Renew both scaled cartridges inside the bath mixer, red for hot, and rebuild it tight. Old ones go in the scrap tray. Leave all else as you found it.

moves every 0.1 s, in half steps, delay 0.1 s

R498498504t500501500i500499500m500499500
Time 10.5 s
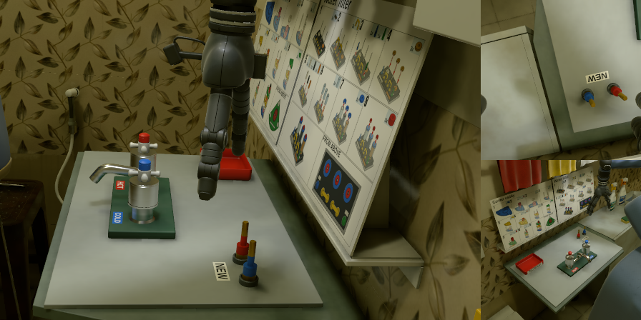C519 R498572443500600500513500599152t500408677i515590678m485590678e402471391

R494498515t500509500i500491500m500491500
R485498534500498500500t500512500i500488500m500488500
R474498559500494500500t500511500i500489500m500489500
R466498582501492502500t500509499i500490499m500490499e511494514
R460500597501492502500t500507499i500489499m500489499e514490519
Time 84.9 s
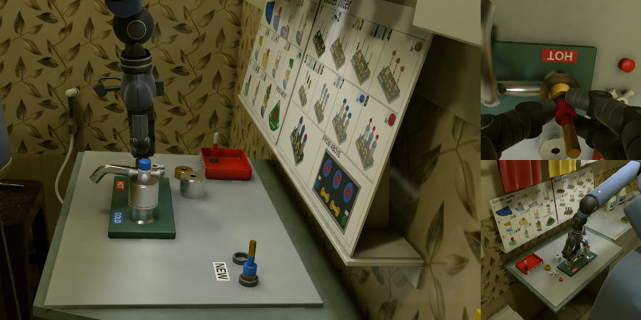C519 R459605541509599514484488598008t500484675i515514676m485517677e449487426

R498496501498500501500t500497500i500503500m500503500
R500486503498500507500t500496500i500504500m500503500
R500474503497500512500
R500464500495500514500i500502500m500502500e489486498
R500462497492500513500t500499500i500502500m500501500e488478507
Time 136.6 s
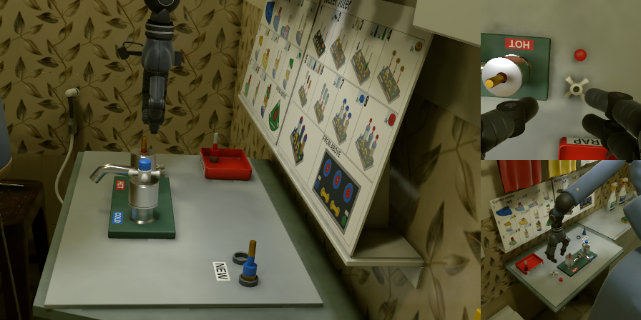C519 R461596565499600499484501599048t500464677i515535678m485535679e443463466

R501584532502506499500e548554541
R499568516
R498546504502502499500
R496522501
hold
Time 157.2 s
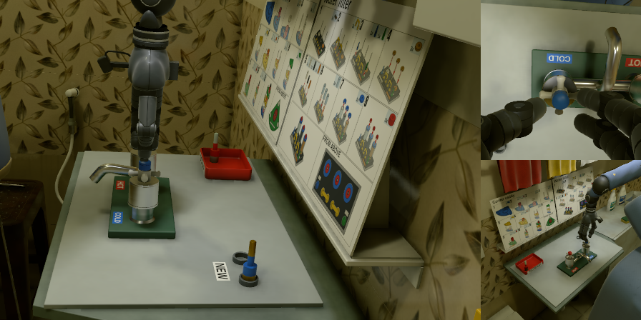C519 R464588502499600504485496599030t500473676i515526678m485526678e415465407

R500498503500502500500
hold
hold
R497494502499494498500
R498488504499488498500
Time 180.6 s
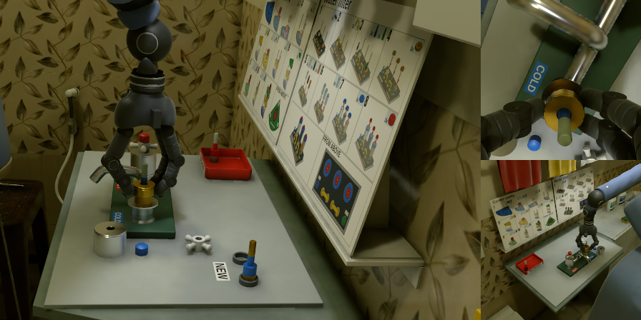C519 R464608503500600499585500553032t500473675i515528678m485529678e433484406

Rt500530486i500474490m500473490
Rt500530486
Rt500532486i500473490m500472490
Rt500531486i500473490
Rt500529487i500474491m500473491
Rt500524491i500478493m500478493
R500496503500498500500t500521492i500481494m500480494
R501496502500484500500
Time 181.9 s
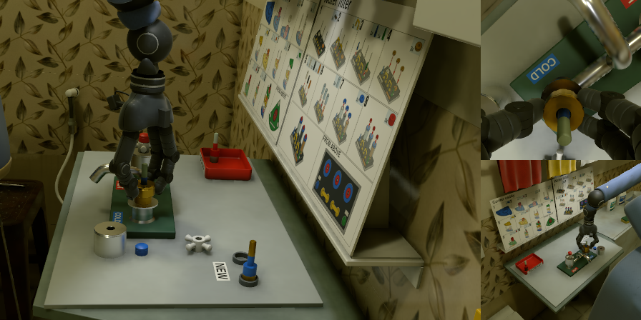C519 R464608502500600500548500587030t500474675i515526677m485527678e433483406

R502496503500404500500
R502496503500404500500e495492504
R502496503500402500500
R502496503500402500500e495492504
R501496504500402500500
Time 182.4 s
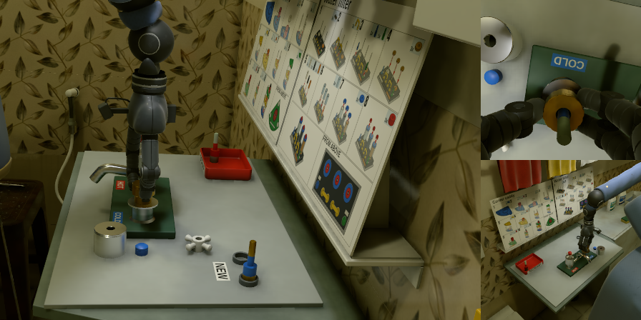C519 R465608502500600500463500593030t500474675i515526677m485526678e432481407

R501496504500402500500e495492504
R501496504500402500500
R499496506500402500500e496492505
R499496506501402502500
R499496506501402502500e495490504
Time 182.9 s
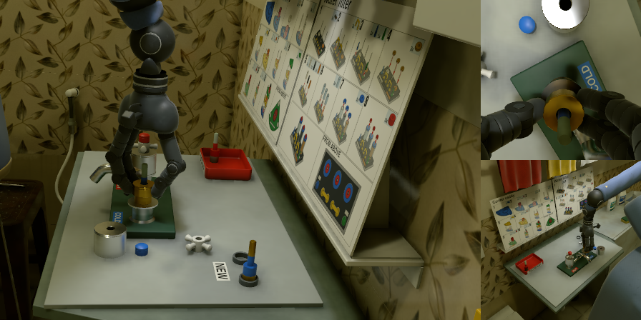C519 R466608502500600500404500529030t500474675i515526678m485527678e431478409

R499496506500402500500
R498496507500402500500e496490505
R496496505500402500500
R496496505500404500500e494492502
R495496504501404502500e492490503
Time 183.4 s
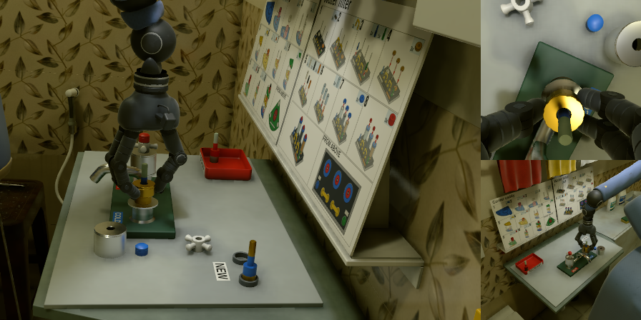C519 R466608503500600499417500444030t500474675i515526678m485527678e430475411

R495496504501402502500
R495496504500402500500e494492502
R494496502500404500500
R496496501500404500500e494492502
R496496501501404502500
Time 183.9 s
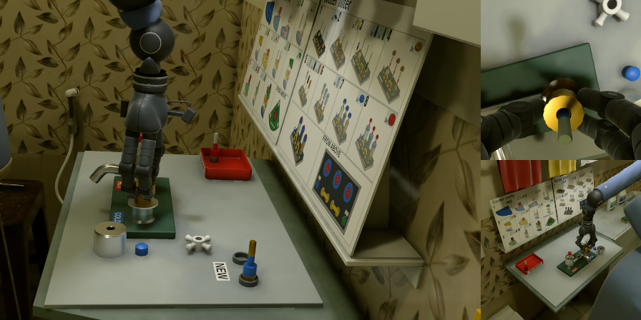C519 R465608504500600500492500400030t500474675i515526678m485527678e428473413

R496496501500404500500e492490503
R497496500500404500500
R497496500500402500500e492490503
R497496500501402502500
R497496500500420500500
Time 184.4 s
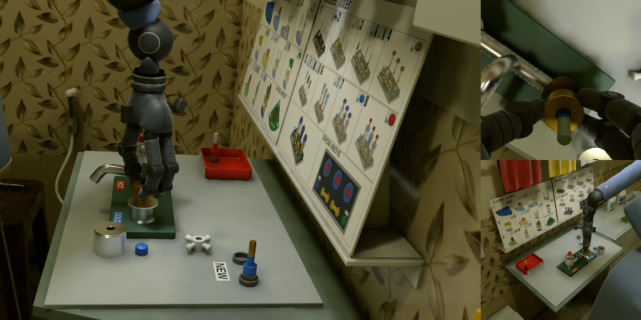C519 R465608503500600500573500431030t500474675i515526678m485527678e427470415

R499496498500460500500e496496501
R500496500500488500500
hold
hold
R500496500500504500500t500518493i500485495m500485495
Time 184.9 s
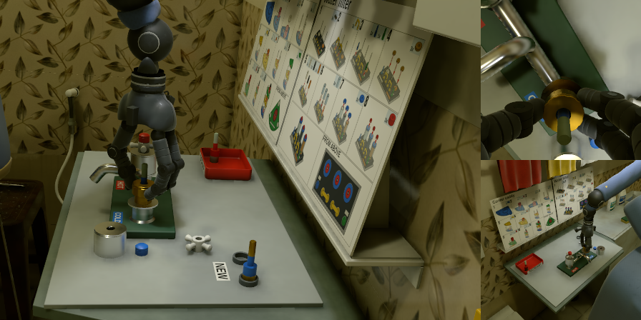C519 R464608503500600500589500454030t500474675i515526678m485527678e426468415

Rt500502500i500498500m500498500
R500498500500504500500t500499500i500501500m500501500
R500498500498512501500t500498500i500503500m500503500
R500498503498544501500t500498500i500503500m500503500
R501498504499578498500e505512494
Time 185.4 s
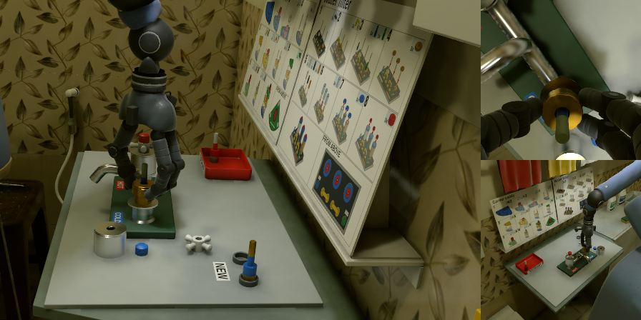C519 R465608503500600500585500447035t500470676i515528678m485528678e426468415

R501498504499596498500t500500499
R500496503499600498500e506512491
R500498503500600500500
R500498503500598500500i500501500m500501500e506512491
R500498503499598498500t500501500
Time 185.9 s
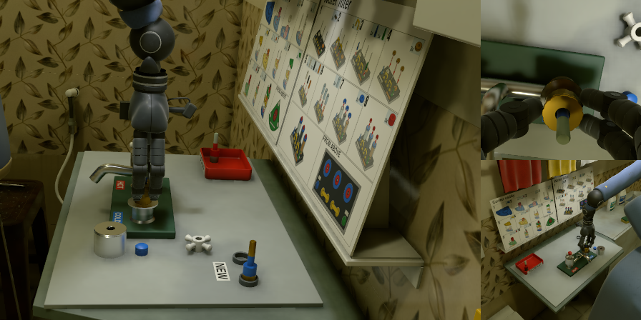C519 R465608503500600500513500401037t500470675i515529678m485530678e428471414

R500496503499598498500
R498498501500600500500t500500501i500501500e504516489
R500498500500600500500t500499501
R500498500497598500500t500498501i500501500e507512492
R500498500497598500500t500498501
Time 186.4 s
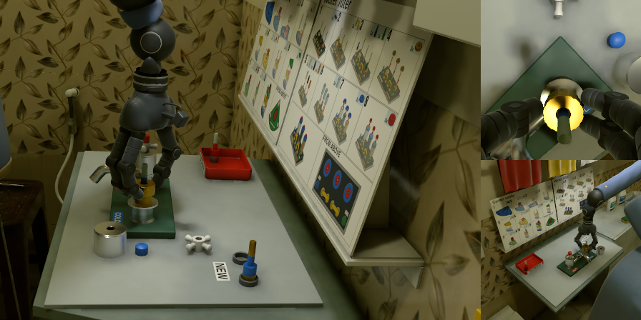C519 R466608503500600500430500429038t500469676i515531678m485531678e429474412

R498498501500600500500e503512490
R498498501500600500500
R498496501499598498500t500499500
R498498501499598498500e504514489
R498498501500598500500
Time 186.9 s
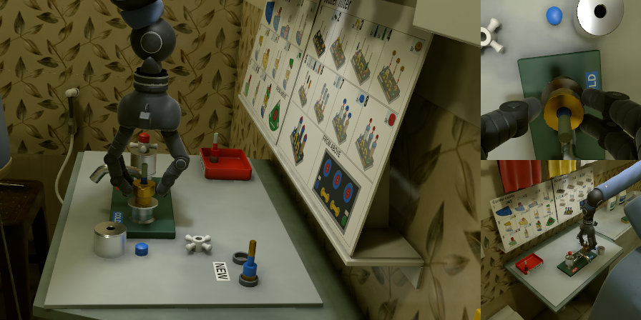C519 R466608503500600500401500511041t500468676i515531678m485531678e430477410

R497498500498600501500e503512490
R497498500498600501500
R497496502499598498500e503512490
R497496502499598498500
R496496501500600500500e500510490
